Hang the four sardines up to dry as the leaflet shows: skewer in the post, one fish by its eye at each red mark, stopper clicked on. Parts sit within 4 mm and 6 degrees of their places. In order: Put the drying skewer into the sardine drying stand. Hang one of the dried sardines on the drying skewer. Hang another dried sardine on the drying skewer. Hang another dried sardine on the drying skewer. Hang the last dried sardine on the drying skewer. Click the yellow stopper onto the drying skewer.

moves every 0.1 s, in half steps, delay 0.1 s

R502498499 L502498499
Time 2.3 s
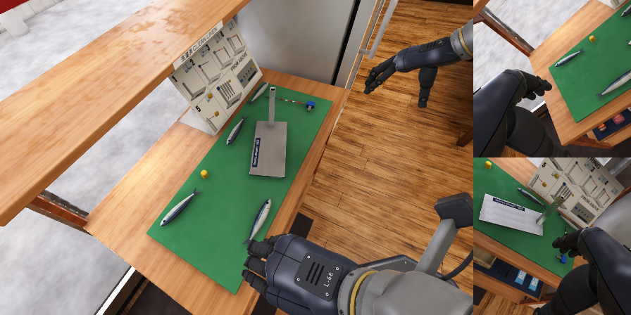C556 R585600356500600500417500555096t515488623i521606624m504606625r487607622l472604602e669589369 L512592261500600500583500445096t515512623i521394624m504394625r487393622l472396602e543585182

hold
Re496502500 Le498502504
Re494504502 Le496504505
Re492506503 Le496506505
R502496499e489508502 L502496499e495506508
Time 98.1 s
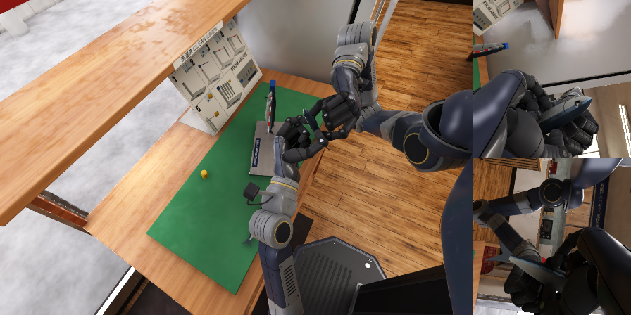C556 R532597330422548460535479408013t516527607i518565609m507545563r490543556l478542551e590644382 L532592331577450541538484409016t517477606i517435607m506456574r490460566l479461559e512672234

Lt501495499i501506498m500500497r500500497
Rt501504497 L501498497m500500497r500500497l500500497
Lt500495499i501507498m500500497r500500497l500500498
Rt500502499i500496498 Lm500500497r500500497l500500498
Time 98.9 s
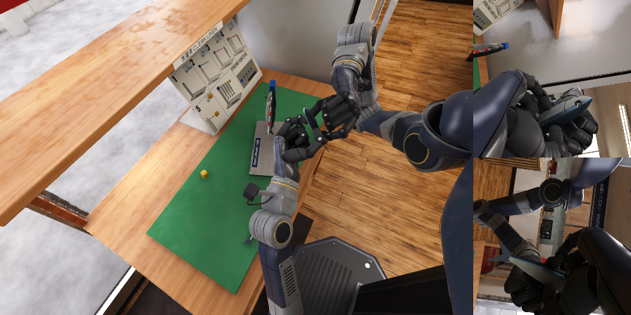C556 R532597330422548460535479409013t515527607i518565609m507545563r490543556l478542551e590644382 L532592331577450541538484409013t517473607i518435608m506456566r490460558l479460553e512672234

Rt500492501i499509500m500499503r500499502l500499501
Rt501494500i499508499m500499507r500498506l501498505
Rt501497499m500498507r500499505l500499503 Lr499498499l500499499
Rm500500506r500499503l501498505
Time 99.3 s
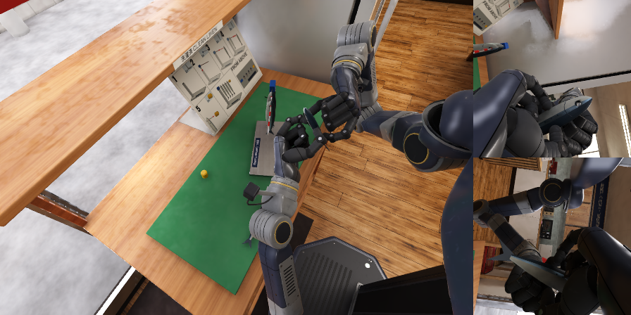C556 R532598330422548460535479409025t515519608i517574609m507544566r490541558l478541552e590644382 L532592331577450541538484409013t517474607i518435608m506455563r491459557l478459551e512672234

Rm500500505r500500502l501499504
Ri499500500r500500502l501499504
Rr500500502l500500502
Rr500500502l500500502
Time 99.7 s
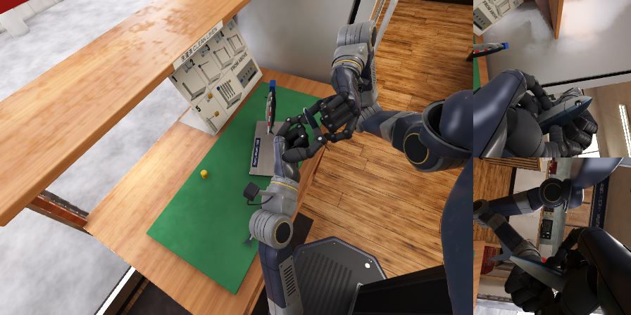C556 R532598330422548460535479409026t516519606i517575608m507543573r490541562l479539558e590644382 L532592331577450541538484409013t517474607i518435608m506455563r490458556l478458551e512672234

Rr500500502
R506496499r500500502 L498502497
R511492503r500500502 L493504495
R520488507 L486506499499494503500
R529484511 L479510508499484505500
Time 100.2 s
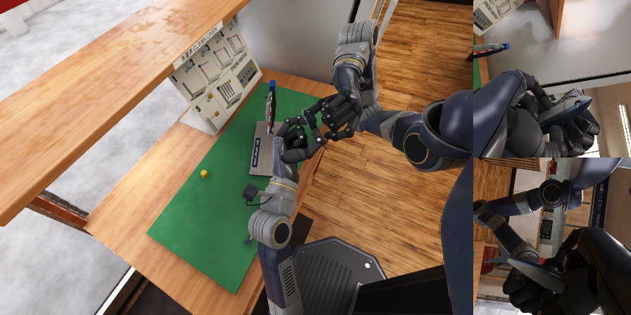C556 R534597330422548460535479409026t516519606i516575608m507543574r490541565l479539560e591644382 L532592331577450541538484409013t517474607i518435608m506455563r490458556l478458551e513672234

R532484512498500501500 L476514514496476509500
R528488509499500503500 L475518521495468512500
R519494505 L474524522494464513500
L471532514492462514500
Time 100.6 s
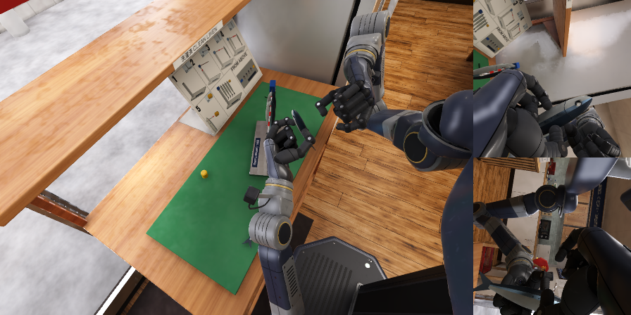C556 R540594333422547460535479409026t516519606i516575608m507543574r490541566l479539560e593643383 L526596335571456555554485417013t517474607i518435608m506455563r490458556l478458551e515673233

L469540506491460512500
L471548503490460510500
L474550499488462511500
L477550500488464511500
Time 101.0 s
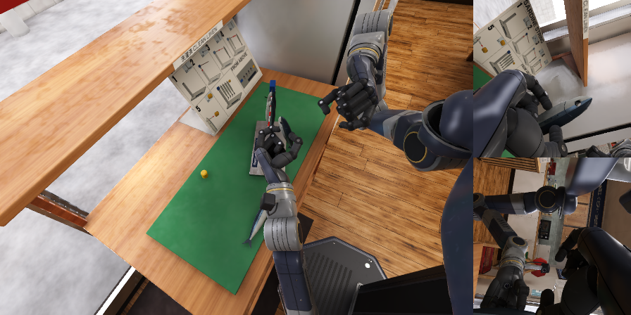C556 R541594333422547460535479409026t516519606i516575608m507543574r490541566l479539560e594643383 L519605339555467577577486438013t517474607i518435608m506455563r490458556l478458551e526676231

R501498497 L478550501488466511500
L480552502486470512500
L482552506486472512500
L484552509489474513500
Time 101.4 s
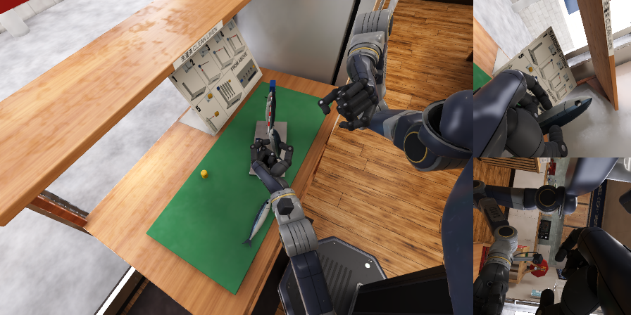C556 R541594333422547460535479409026t516519606i516575608m507543574r490541566l479539560e594643383 L513617340536479591591489461013t517474607i518435608m506455563r490458556l478458551e537677228

L486548512490476515500
L487546514490480515500
L490538515493484511500
L494526510495488507500
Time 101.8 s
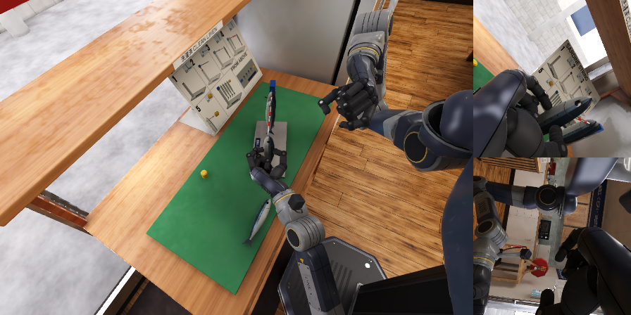C556 R541594333422547460535479409026t516519606i516575608m507543574r490541566l479539560e594643383 L509629343521490597598496478013t517474607i518435608m506455563r490458556l478458551e541677226

L496514505499494505500
L497504499499498503500
hold
L501498497
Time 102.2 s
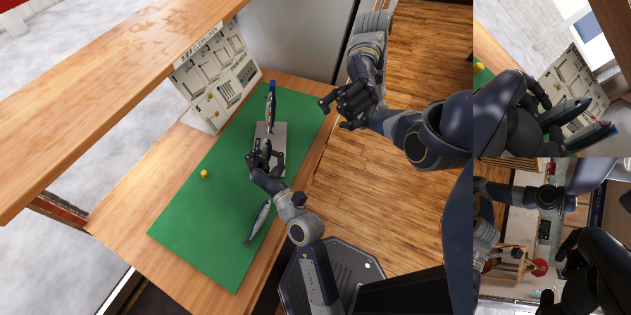C556 R541594334422547460535479409026t516519606i516575608m507543574r490541566l479539560e594643383 L508633345516493598599500484013t517474607i518435608m506455563r490458556l478458551e540677226

hold
hold
L503500501
L503500505499500498500
L505502509500500496500
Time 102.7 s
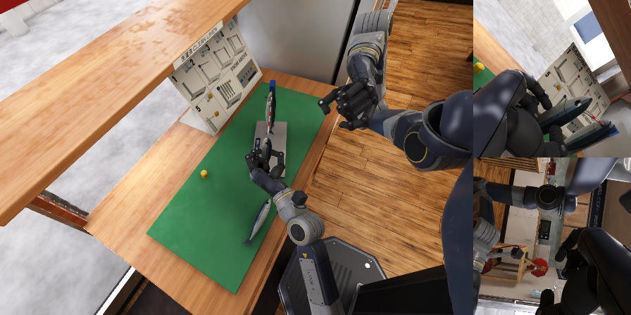C556 R541594333422547460535479409026t516519606i516575608m507543574r490541566l479539560e594643383 L508633346516493598599500484013t517474607i518435608m506455563r490458556l478458551e540677226

L505502513500500496500
L505500516498500497500
L506500518
L506500518
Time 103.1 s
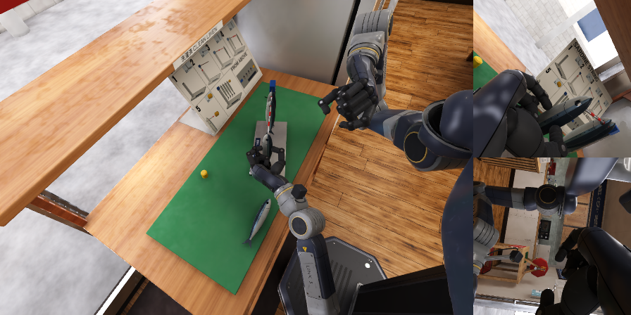C556 R541594334422547460535479409026t516519606i516575608m507543574r490541566l479539560e594643383 L509633350516494599599497484013t517474607i518435608m506455563r490458556l478458551e536677229

L506498518502500499500
L504498519
L503496517t499495497r500499500
L504498514
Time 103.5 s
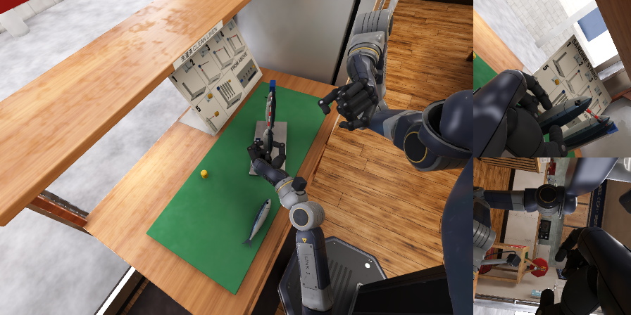C556 R541594333422547460535479409026t516519606i516575608m507543574r490541566l479539560e594643383 L510633354516493598599496484013t517474607i518435608m506455563r490458556l478458551e532677233

L502498508
L502498503
hold
hold
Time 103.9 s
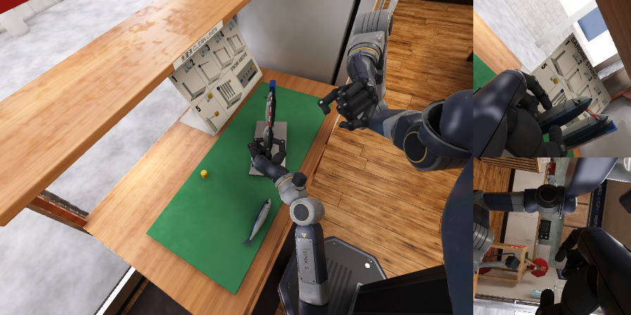C556 R541594333422547460535479409026t516519606i516575608m507543574r490541566l479539560e594643383 L510633356516493598599496484013t517473607i518434608m506455563r490457556l478458551e529676235

hold
L501498506
L504498519
L506498534e464488534
L505498545
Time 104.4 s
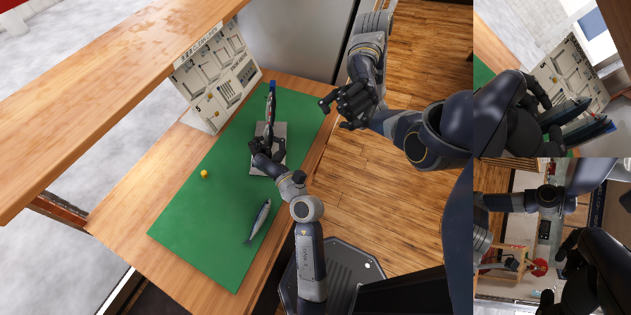C556 R541594333422547460535479409026t516519606i516575608m507543574r490541566l479539560e594643383 L511633359516493598599496484013t517473607i518434608m506455563r490457556l478458551e527676237

L505496545
L507496540500502500500
L505496525
L503498512
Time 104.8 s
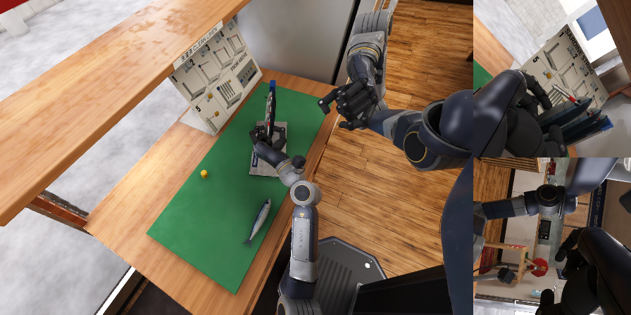C556 R541594334422547460535479409026t516519606i516575608m507543574r490541566l479539560e594643383 L512633369517493598599496483013t517473607i518434608m506455563r490457556l478458551e520673247

hold
hold
hold
hold
R495500491498506497500 Lt499497498i501506497
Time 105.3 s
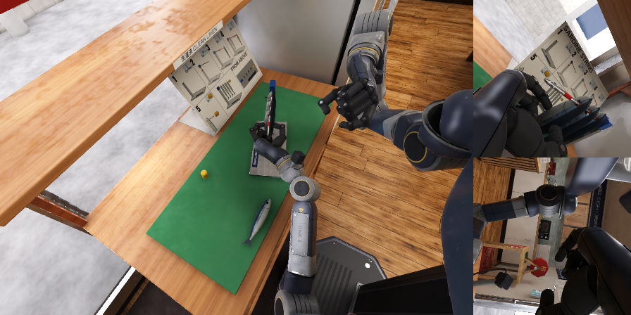C556 R541594333422547460535479409026t516519606i516575608m507543574r490541566l479539560e594643383 L512633371517493598598496483013t517473607i518434608m506455563r490457556l478458551e519672248

R487504482495514491500 Lt500499499i501502499
R479508471490524483500e516500500 Lt500501500i500499500
R471512466487532477500e522496501 Lt500503500i500498500
R466516464485538474500e521492504 Lt499504501i499496500
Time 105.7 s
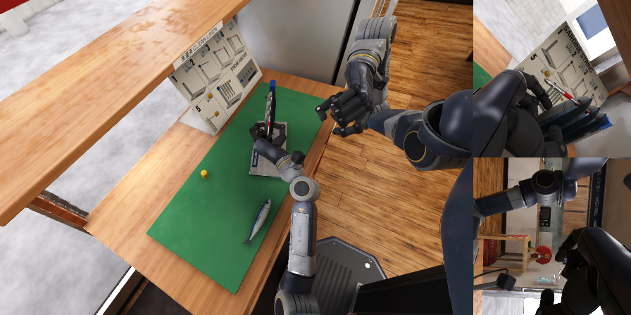C556 R537595330422553467520472406026t516519606i516575608m507543574r490541566l479539560e595643383 L512633371517493598598496483014t517474607i518434608m506455563r490457556l478458551e519672248

R464520465484540472500e518486508 L501498495t499508501i499492500m500501503r500501502l500501501
R462524471484540472500 L500500488t500506500i499492499m500500506r500500504l501503503
R461526476484540472500 L496500481t500504499i499495499m500500506r500501505l500502504
R461530481483542471500 L489502469499500498500m500500506r500503505l501502506
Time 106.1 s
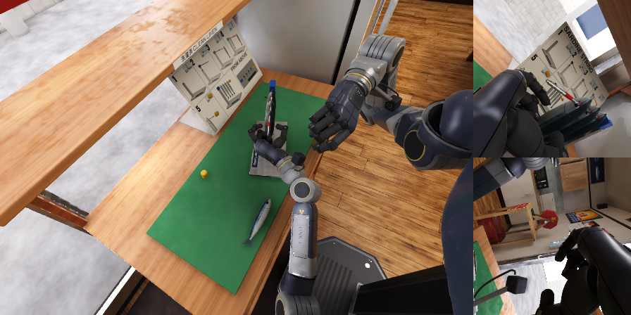C556 R528601324427567483484460410026t516519606i516575608m507543574r490541566l479539560e599639385 L512633369517493598598496483025t516481607i517426608m506456567r490457559l478460552e520672248

R463532484483542471500 L479508459500500496500m500501505r500503504
R464536490483540471500 L460518454500500488500m500501504r500502503l501500504
R464538493483540471500e496456521 L437526455499500482500m500500503r500500502l500500502
R465542495484540472500e489452518 L423526459498502476500r500500502l500500502
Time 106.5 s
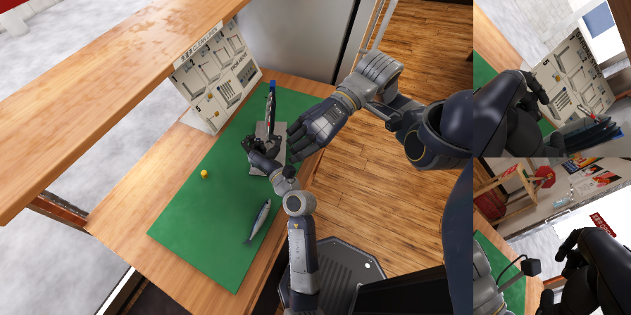C556 R521609322441581494449457426026t516519606i516575608m507543574r490541566l479539560e600631389 L505636361516493598598490483025t516482606i516425608m506457573r490460564l479461558e524675240

R464544498484540472500 L420524461498502473500
R467546498484540472500 L420512461498502473500r500500502
R468550497487542473500 L421502460497502471500e466494485
R467552496487542473500 L421486460495502468500
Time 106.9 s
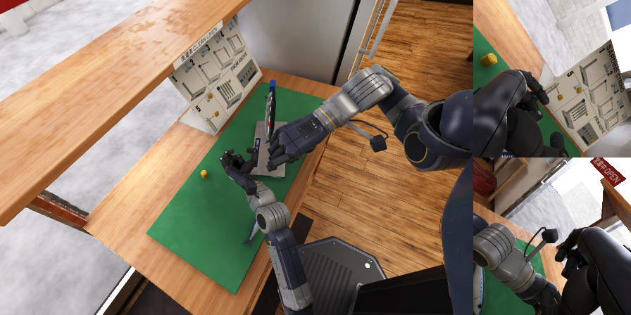C556 R514620322459591498421463451026t516519606i516575608m507543574r490541566l479539560e595622392 L487640353516491598594470482026t516482606i516425608m506456574r490460566l479461560e524676233

R468552493487542473500 L422470457496502465500
R471554489489544474500 L427454457497502467500
R473556485491546477500 L435446459496502470500
R475556480491546480500 L454452469498502476500
